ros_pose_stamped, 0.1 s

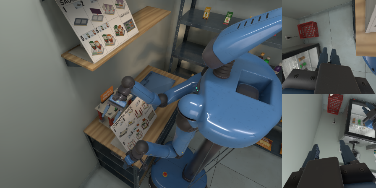R 461 373 1242, 8 74 -67, -92 -20 -34, 59. L 297 462 956, 28 32 -90, -28 -87 -40, 12. Base. Camera 52 727 1984, 35 -59 -73, -85 -53 2
right_pose: {position: {x: 0.4609, y: 0.3734, z: 1.2416}, orientation: {x: -0.751, y: 0.518, z: 0.193, w: 0.361}}
right_gripper: {position: 0.0595}
left_pose: {position: {x: 0.2968, y: 0.4620, z: 0.9564}, orientation: {x: -0.961, y: 0.170, z: -0.111, w: 0.188}}
left_gripper: {position: 0.0121}
base: {forward: 0.0000, left: 0.0000, turn_left: 0.000}

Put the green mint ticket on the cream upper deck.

right_pose: {position: {x: 0.4509, y: 0.3893, z: 1.2545}, orientation: {x: -0.755, y: 0.500, z: 0.195, w: 0.377}}
left_pose: {position: {x: 0.2970, y: 0.4617, z: 0.9564}, orientation: {x: -0.961, y: 0.170, z: -0.111, w: 0.188}}
base: {forward: 0.0000, left: 0.0001, turn_left: 0.000}
